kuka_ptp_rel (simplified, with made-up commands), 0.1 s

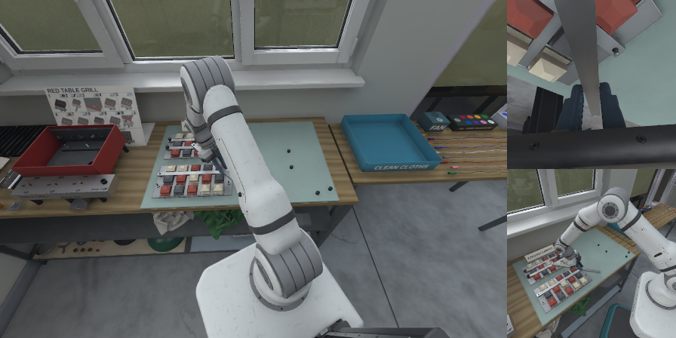R joints -3 51 93 -12 64 -13, 541 -16 92, -44 -20 -87, 40 -92 1, 18. Torso joints 549. Base. Head -27 52. Camera -9 116 793, 55 -28 -79, -46 -89 0

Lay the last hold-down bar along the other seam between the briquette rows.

PTP_REL {A1 -1.83, A2 -0.13, A3 0.24, A4 -1.48, A5 -0.38, A6 -0.98}
GRIP(8.5)
